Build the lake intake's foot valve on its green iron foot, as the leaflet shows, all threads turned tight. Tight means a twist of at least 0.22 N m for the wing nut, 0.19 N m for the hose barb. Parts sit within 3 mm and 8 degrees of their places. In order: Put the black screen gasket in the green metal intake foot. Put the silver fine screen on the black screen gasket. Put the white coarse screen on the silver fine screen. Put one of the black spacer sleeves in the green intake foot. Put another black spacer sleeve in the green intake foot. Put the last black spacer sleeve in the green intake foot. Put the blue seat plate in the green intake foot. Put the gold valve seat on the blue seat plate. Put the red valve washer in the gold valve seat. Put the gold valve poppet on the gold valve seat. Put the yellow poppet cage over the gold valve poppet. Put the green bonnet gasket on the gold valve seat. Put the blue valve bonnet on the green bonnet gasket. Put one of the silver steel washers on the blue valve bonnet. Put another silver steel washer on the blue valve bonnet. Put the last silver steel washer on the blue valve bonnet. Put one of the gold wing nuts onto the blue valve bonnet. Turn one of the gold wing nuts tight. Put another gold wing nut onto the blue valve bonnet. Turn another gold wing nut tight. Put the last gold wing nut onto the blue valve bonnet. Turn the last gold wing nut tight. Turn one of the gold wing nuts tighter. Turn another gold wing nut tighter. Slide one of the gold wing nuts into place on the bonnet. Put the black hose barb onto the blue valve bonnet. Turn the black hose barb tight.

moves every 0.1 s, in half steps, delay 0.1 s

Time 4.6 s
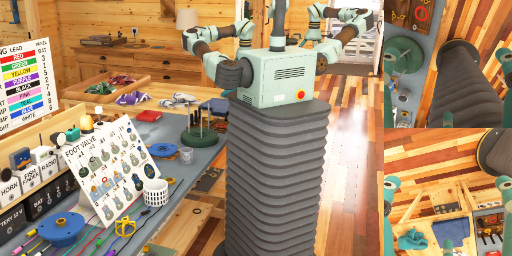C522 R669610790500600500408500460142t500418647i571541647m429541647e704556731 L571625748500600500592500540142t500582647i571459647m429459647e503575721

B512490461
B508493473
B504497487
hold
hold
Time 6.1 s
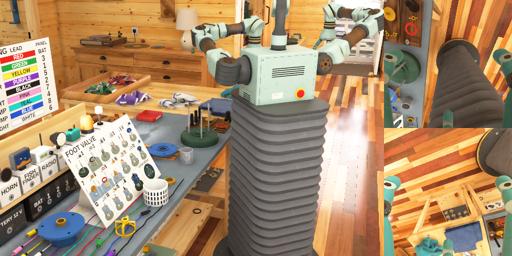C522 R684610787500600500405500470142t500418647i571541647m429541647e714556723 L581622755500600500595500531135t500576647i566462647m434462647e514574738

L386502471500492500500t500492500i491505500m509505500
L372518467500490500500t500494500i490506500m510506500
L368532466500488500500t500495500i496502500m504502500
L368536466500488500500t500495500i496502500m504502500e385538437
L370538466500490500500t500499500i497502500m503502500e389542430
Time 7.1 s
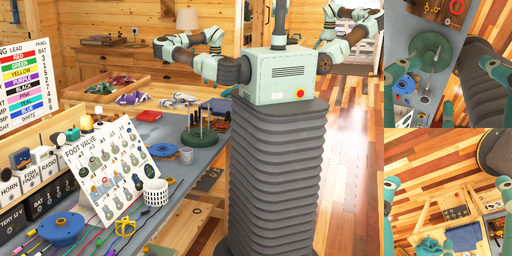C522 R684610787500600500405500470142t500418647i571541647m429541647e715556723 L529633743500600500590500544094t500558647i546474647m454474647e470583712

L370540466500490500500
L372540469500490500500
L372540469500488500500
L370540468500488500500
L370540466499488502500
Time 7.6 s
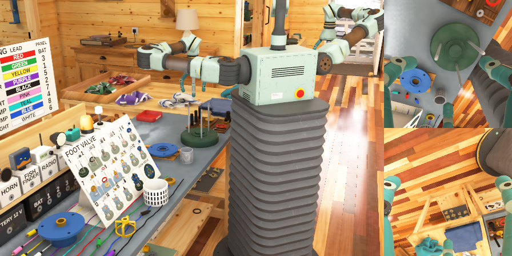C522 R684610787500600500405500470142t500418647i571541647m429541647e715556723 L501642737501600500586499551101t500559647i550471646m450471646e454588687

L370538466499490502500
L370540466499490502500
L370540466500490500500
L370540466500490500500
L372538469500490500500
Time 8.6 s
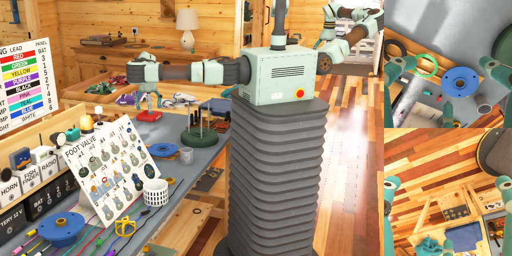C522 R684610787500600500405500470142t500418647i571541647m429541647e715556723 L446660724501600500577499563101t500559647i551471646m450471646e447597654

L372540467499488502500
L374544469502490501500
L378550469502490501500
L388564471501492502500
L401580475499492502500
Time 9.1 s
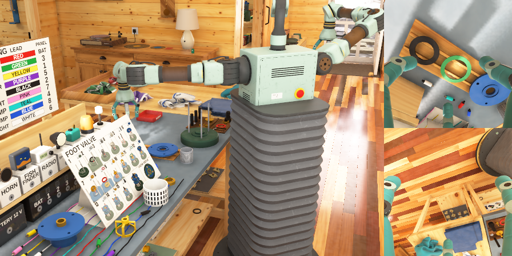C522 R684610787500600500405500470142t500418647i571541647m429541647e715556723 L416672717501600500571499570101t500559647i551471646m449471646e447600654

L425596480499494502500
L450604487
L473596492501498502500
L489578495
L499552498
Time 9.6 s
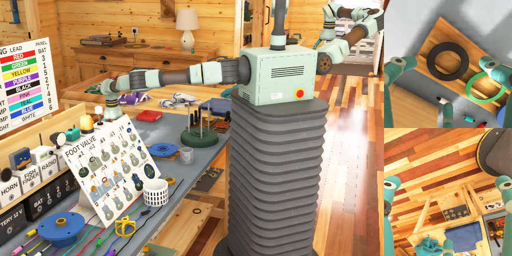C522 R684610787500600500405500470142t500418647i571541647m429541647e715556723 L405692714501600500569500572101t500559647i551471646m449471646e448610664

L502530499
L502514499
hold
hold
hold
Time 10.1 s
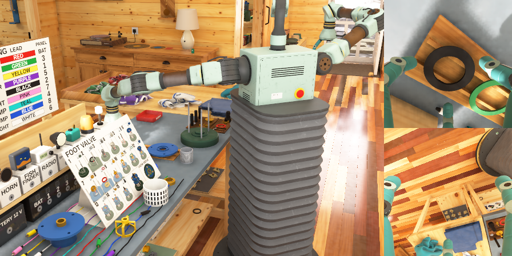C522 R684610787500600500405500470142t500418647i571541647m429541647e715556723 L405697714500600500569500572101t500559647i551471646m449471646e449612665

hold
hold
L502494499
hold
L503494497
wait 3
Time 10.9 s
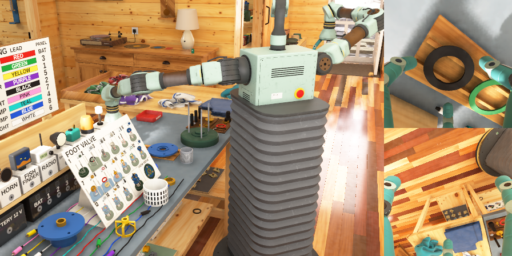C522 R684610787500600500405500470142t500418647i571541647m429541647e715556723 L405696714500600500569500572101t500559647i551471646m449471646e449612664

L503502505
L503508511
L503516511
L501520504
L500518500
L501512498
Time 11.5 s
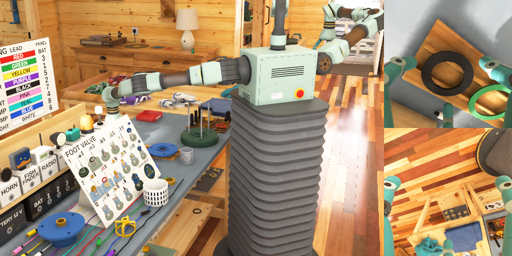C522 R684610787500600500405500470142t500418647i571541647m429541647e715556723 L405699715500600500569500572101t500559647i551471646m449471646e449614667

hold
hold
hold
Lt500493500i496502500m504502500
L502498499t500487500i489506500m511506500
Lt500495500i495503501m505503501
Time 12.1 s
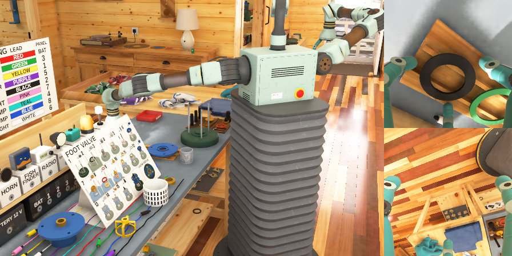C522 R684610787500600500405500470142t500418647i571541647m429541647e715556723 L405701715500600500569500572096t500555647i549472646m451472646e450615668

Lt500501500i498501500m502501500
Lt500497500i496502500m504502500
Lt500504500i498501500m502501500
Lt500498500i492505500m508505500
Li499500500m501500500
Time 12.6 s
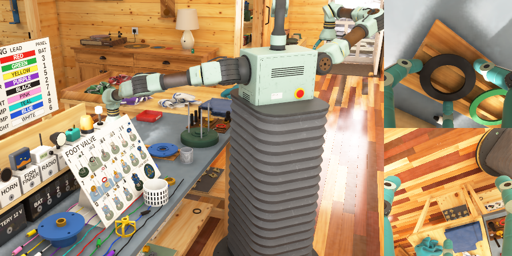C522 R684610787500600500405500470142t500418647i571541647m429541647e715556723 L405701715500600500569500572083t500551647i542476647m458476647e450615668

L501498498t500494500i496503500m504503500
Lt500491499i492504499m508504499
Li491505499m509505499
Lt500492499i491506498m509505498
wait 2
Li491505499
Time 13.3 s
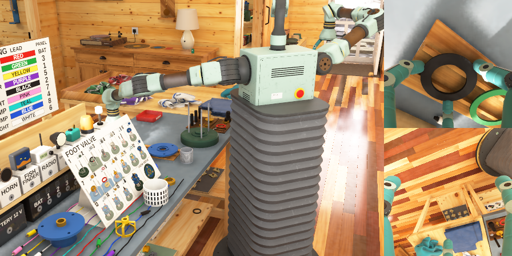C522 R684610787500600500405500470142t500418647i571541647m429541647e715556723 L405701715500600500569500572078t500549647i540476646m460477646e450615668

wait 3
L502494499
L503486497
L503474497
L505454497500498500500
L513436500
L532414503500496500500
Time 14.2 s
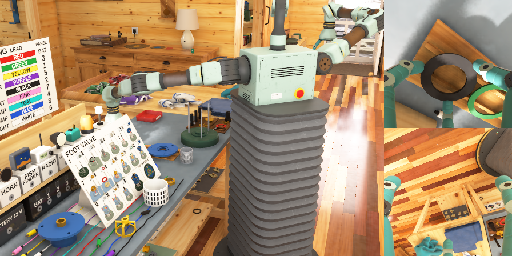C522 R684610787500600500405500470142t500418647i571541647m429541647e715556723 L405696715500600500569500572078t500549647i540476646m460477646e449613666

L554400507500494500500
L582402511500492500500m509504499
L600412515500490500500
L614428517498488499500
L622440519499488498500
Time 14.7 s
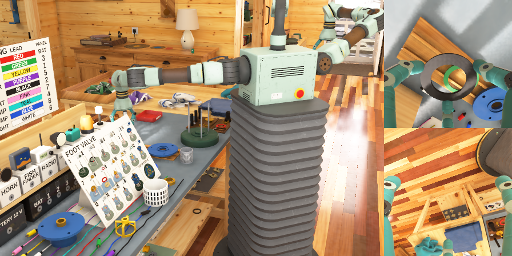C522 R684610787500600500405500470142t500418647i571541647m429541647e715556723 L420678718499600500565500576078t500549647i540476646m461476646e447603655

L625448520499488498500e498482491
L627452521500488500500e499482498
L628454519500488500500
L628452519500486500500
L628452519501486498500
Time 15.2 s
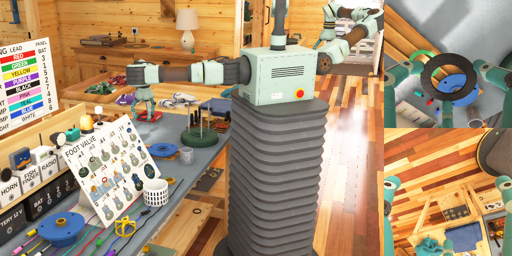C522 R684610787500600500405500470142t500418647i571541647m429541647e714556723 L446667722499600500558500581078t500549646i540476646m461476646e447599652

L628452519501488498500
L628454519499488498500
L627452521499488498500
L625452520498486499500
L625452520500486500500
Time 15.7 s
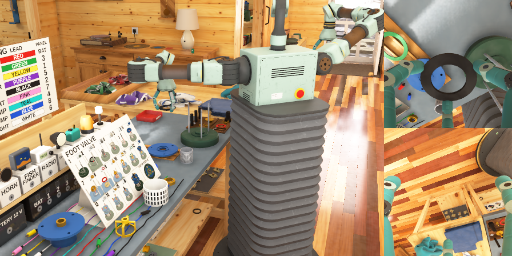C522 R684610787500600500405500470142t500418647i571541647m429541647e714556723 L474657727500600500550500587078t500549646i540476646m461476646e447597660

L626454518500488500500
L626458518501488498500e522482596
L624466517501488498500
L614478517501488498500
L592498512500490500500
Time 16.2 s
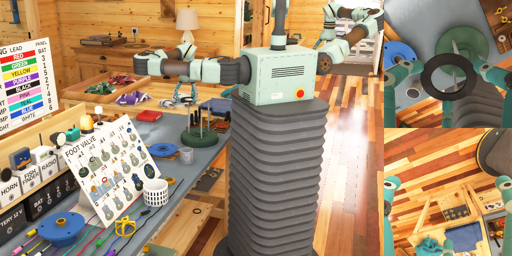C522 R684610787500600500405500470142t500418647i571541647m429541647e714556723 L500649732500600500542500591078t500549646i540476646m461476646e451594679

L566516509
L539522503
L517520499501498498500i490505498m509504499
L505512497
hold
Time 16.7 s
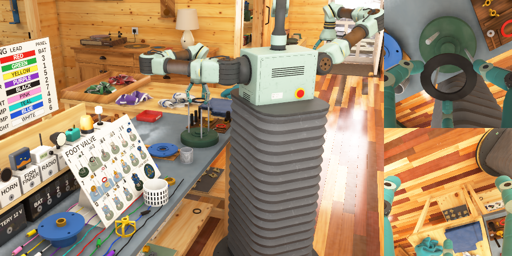C522 R684610787500600500405500470142t500418647i571541647m429541647e715556723 L512652734500600500538500593078t500549646i540476646m461476646e455597692

Li491504499
hold
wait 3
L497500497
L495500496
hold
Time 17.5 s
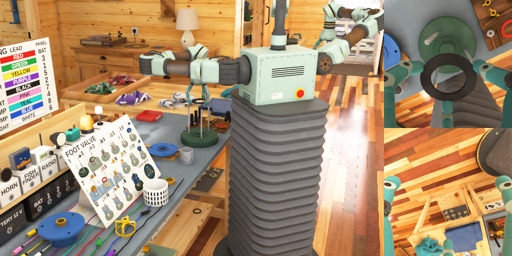C522 R684610787500600500405500470142t500418647i571541647m429541647e715556723 L512652734500600500538500593078t500549646i540476646m461476646e455597692

hold
hold
Rt500504500i497498500m503498500 L501508496
Rt500512500i490494500m510494500 L499522496
Ri490494500m510494500 L499552496
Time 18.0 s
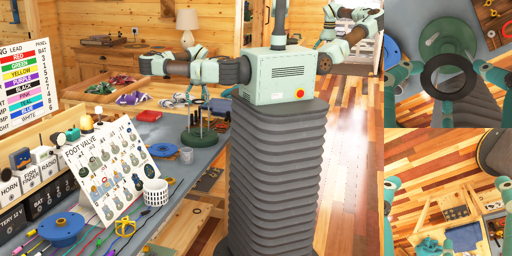C522 R684610787500600500405500470142t500420647i569540647m431540647e715556723 L511653734500600500538500593078t500549646i540476646m461476646e455597691

Rt500510500i491495500m509495500 L499580496
Rt500507499i491495499m509495499 L499606496
Rt500506500i491495500m509495500 L499618496
Rt500505500i490495500m510495500 L499618496
Rt500506500i490494500m510494500 L499610496
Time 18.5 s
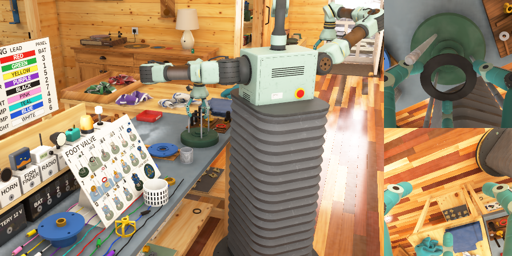C522 R684610787500600500405500470109t500435647i553531647m447531647e715556723 L511673733500600500538500593078t500549646i540476646m461476646e455607691

Rt500507500i490494500m510494500 L499590496
Rt500508500i490494500m510494500 L499570496
Rt500508500i490494500m510494500 L499546498
Rt500508500i490494500m510494500 L499528498
Rt500508500i490494500m510494500 L499512498500500500500
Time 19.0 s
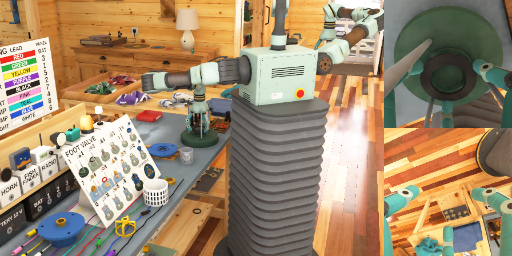C522 R684610787500600500405500470077t500447647i538522647m462522647e715556723 L511690733500600500538500593078t500549646i540476646m461476646e457619690

Rt500509500i489494500m511494500
Rt500512500i489494500m511494500
Rt500512500i489494500m511494500
Rt500512500i495497500m505497500
Rt500512500i495497500m505497500
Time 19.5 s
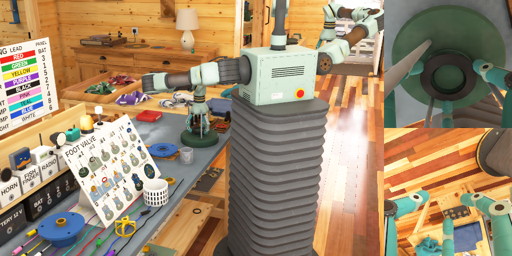C522 R684610787500600500405500470046t500462647i524514647m476514647e715556723 L511691733500600500538500593078t500549646i540476646m461476646e457619690

Rt500512500
Rt500503499i494496498m506496498
R499494496t500502500i498499500m502499500
R498494493t500504499i496497498m504497498
Rt500512496i488493494m512493494
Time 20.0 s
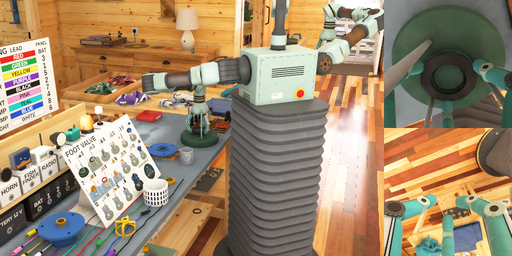C522 R684610787500600500405500470032t500472646i519511646m481511646e715556723 L511691733500600500538500593078t500549646i540476646m461476646e457619690

Rt500504500i501501500m499501500
Rt500503499i496498499m504498499
Rt500496503i507504504m493504504
Rt500498501i505503502m495503502
L499500498
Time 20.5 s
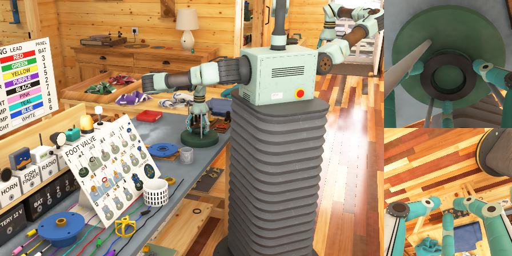C522 R684610787500600500405500470023t500478646i516509646m484509645e715556723 L511691733500600500538500593078t500549646i540476646m461476646e457619690

L499504498
L499508498
L498510499
L500510500
L501510498
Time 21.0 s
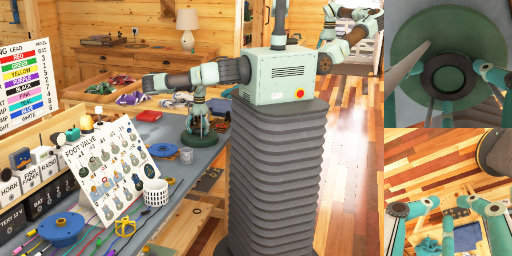C522 R684610787500600500405500470030t500477646i520512647m480512647e715556723 L511693733500600500538500593078t500549646i540476646m461476646e458620690

L501508498
hold
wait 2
Lt500495499i492505499m508503499
L499494498t500498500i497502500m503501500
L499480498t500501500i501500500m499500500
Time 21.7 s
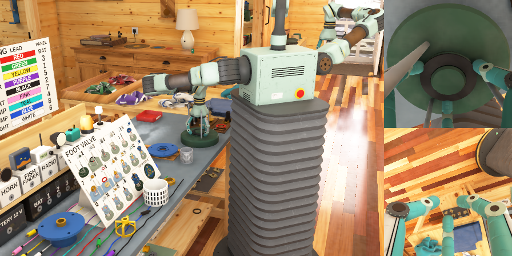C522 R684610787500600500405500470030t500477646i520512647m480512647e715556723 L511694733500600500538500593079t500549646i540476646m461476646e458621690

L499462498t500502500i501499500m498499500
L499430498t500503500i502498500m497499500
L499402498t500504500i503498500m497498500
L499380498t500506500i507497500m493497500
L499370498t500504500
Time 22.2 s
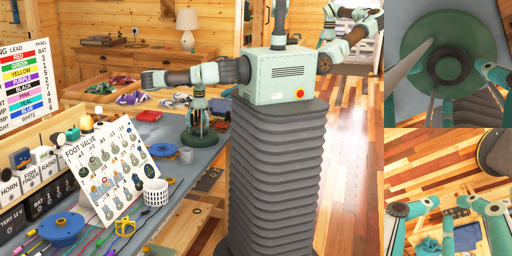C522 R684610787500600500405500470030t500477646i520512647m480512647e715556723 L511679733500600500538500593088t500554646i544473647m456474646e456612690

L499372498
L501380498
L501400498
L501422498
L499448498
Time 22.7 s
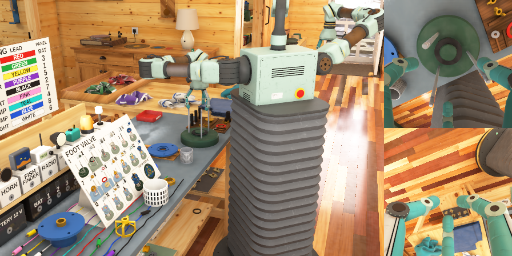C522 R684610787500600500405500470030t500477646i520512647m480512647e715556723 L511657733500600500538500593095t500556646i548472647m452472646e455601691

L499470498
L499486498
L499492498
hold
hold
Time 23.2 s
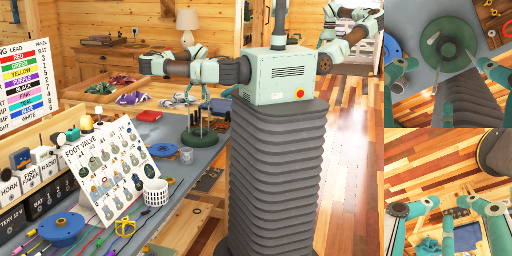C522 R684610787500600500405500470030t500477646i520512647m480512647e715556723 L511652733500600500538500593095t500556646i548472647m452472646e455597691

hold
hold
B503493507
B507482518
B512470531
B517459541
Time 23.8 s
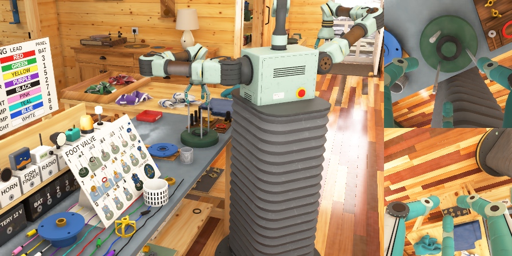C522 R682609794500600500406501465030t500477646i520512647m480512647e717556734 L512652733501600500533499594095t500556646i548472647m452472646e459597689

B521451550
B523446555
B524444557
B524445556
B522451552
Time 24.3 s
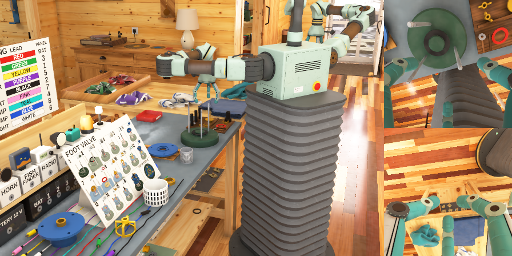C522 R678610829500600500414500449030t500477646i520512647m480512647e722556769 L522652738500600500516500599095t500556646i548472647m452472646e474597684

B518458544
B513468533
B508480521
B503492509
hold
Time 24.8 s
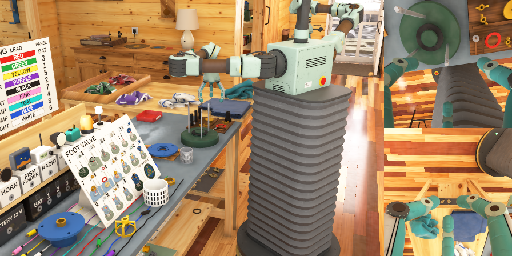C522 R670610851500600499421500439030t500477646i520512647m480512647e721556800 L527652741500600500503500600095t500556646i548472647m452472646e488597680

hold
hold
R505502506
hold
hold
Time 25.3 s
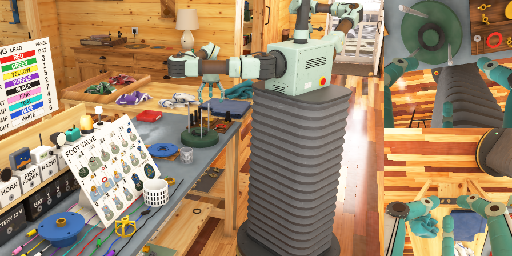C522 R670610850500600500421500439030t500477646i520512647m480512647e721556801 L526652740500600500503500600095t500556646i548472647m452472646e488597681

hold
hold
hold
hold
hold
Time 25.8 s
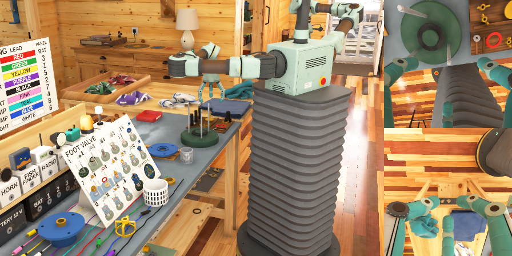C522 R670610850500600500421500439030t500477646i520512647m480512647e721556801 L526652740500600500503500600095t500556646i548472647m452472646e488597681

L501496498t500498500i499501500m501501500
L496482493t500494500i496503500m504503500
L489470482500502500500
L467464455500506500500i496503500m505503500
L447470426500510500500t500496500i495503500m505503500
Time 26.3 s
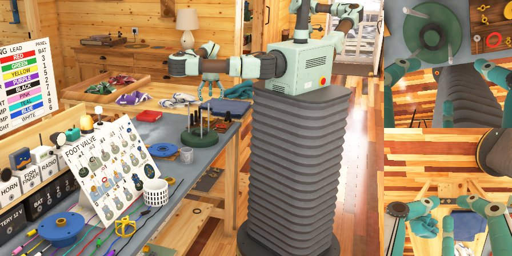C522 R670610850500600500421500439030t500477646i520512647m480512647e721556801 L525649739500600500504500600087t500551646i545474646m455474646e488596680

L431486401500514500500t500496500
L427502387500516500500t500498500m503502500
L431516380500516500500t500494499i492504499m508504499
L433522378500516500500t500498500i498501500m502501500
L438524378500516500500t500499500m500499500
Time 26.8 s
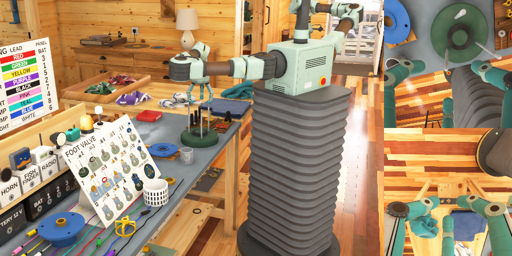C522 R670610850500600500421500439030t500477646i520512647m480512647e721556801 L511648717500600500514500599072t500545646i538478646m462478646e491594653

L443524375500516500500i502499501m497498501
L450524373500516500500i502499500
L454526372500516500500t500501500m499500500
L460536374500516500500
L465550377499516502500
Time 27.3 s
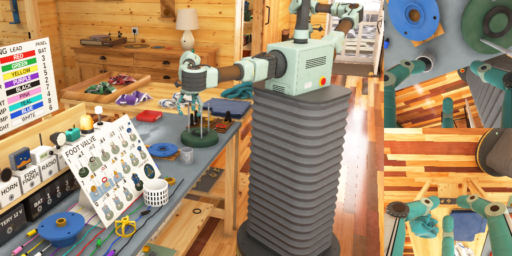C522 R670610850500600500421500439030t500477646i520512647m480512647e721556801 L499654691501600501526499597075t500546646i540477646m460477647e504597623

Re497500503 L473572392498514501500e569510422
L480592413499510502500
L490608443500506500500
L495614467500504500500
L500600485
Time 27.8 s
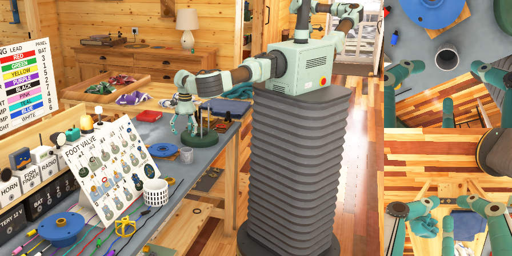C522 R670610850500600500421500439030t500477646i520512647m480512647e720556801 L494675671501600500534500594076t500546646i540477646m460477646e517599607

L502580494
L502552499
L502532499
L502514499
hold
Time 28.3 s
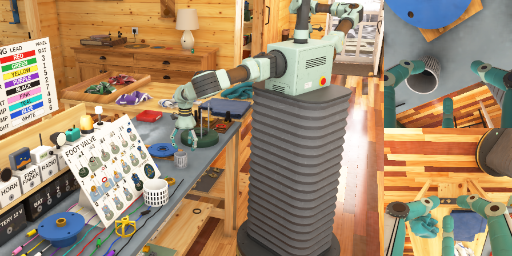C522 R670610850500600500421500439030t500477646i520512647m480512647e720556801 L494687671500600500534500594076t500546646i540477646m460477646e515599610

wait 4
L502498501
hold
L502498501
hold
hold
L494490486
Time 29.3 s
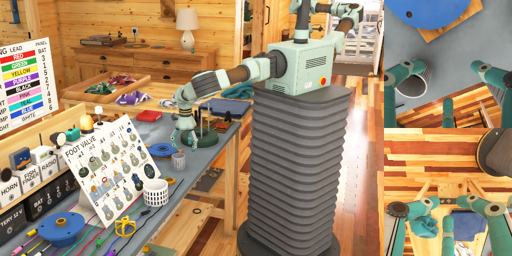C522 R670610850500600500421500439030t500477646i520512647m480512647e721556801 L494687671500600500534500594076t500546646i540477646m460477646e515599610

L484484468e523504480
L469474443
L459472426
L459486428
L469508441
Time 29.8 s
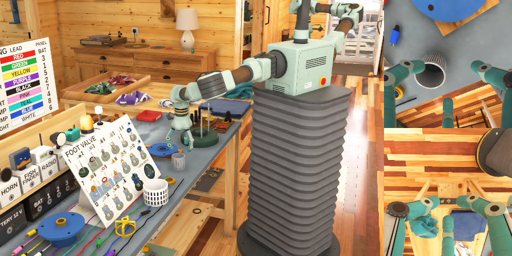C522 R670610850500600500421500439030t500477646i520512647m480512647e721556801 L488683660500600500534500594076t500546646i540477646m460477646e522599604

L481520465
L490520483
L497512495
hold
hold
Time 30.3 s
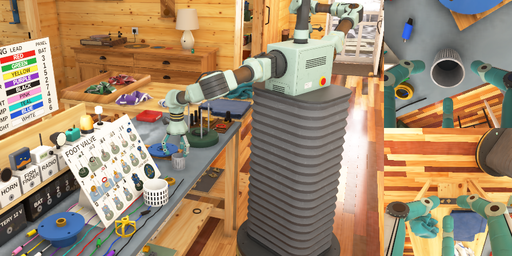C522 R670610850500600500421500439030t500477646i520512647m480512647e720556801 L485687656500600500534500594076t500546646i540477646m460477646e522599603

hold
hold
hold
L501508498
L501518498
L501528496
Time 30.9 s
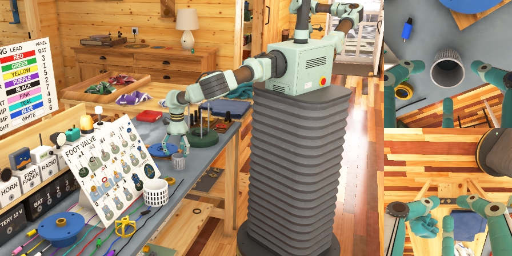C522 R670610850500600500421500439030t500477646i520512647m480512647e720556801 L485688656500600500534500594076t500546646i540477646m460477646e522599604

L501530498
L502524499
L502516501e494508507
Le500508500
hold
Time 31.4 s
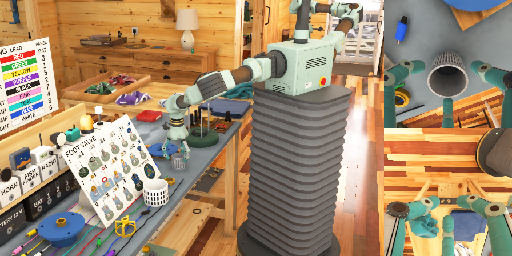C522 R670610850500600500421500439030t500477646i520512647m480512647e720556801 L485693656500600500534500594076t500546646i540477646m460477646e520600605

hold
hold
Lt500496500i496502500m504502500
Lt500488500i490506500m510506500
Li490506500m510506500
Lt500499500i498501500m502501500
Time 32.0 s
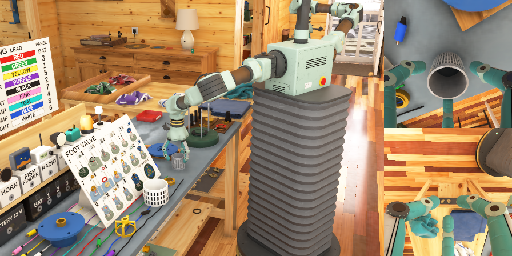C522 R670610850500600500421500439030t500477646i520512647m480512647e720556801 L485693656500600500534500594068t500542646i537479646m463479647e520600605

Lt500495499i493504498m507504498
Lt500491498i488507497m511507497
L501496498t500487497i485509495m515509495
L501488498i487508496
L501476498m513507496
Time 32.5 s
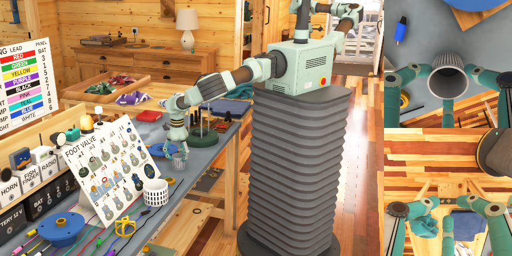C522 R670610850500600500421500439030t500477646i520512647m480512647e720556801 L485693656500600500534500594053t500535646i530483646m470483646e520600605

L502456501
L505434506
L509408519
L514390537
L522388561e486494511
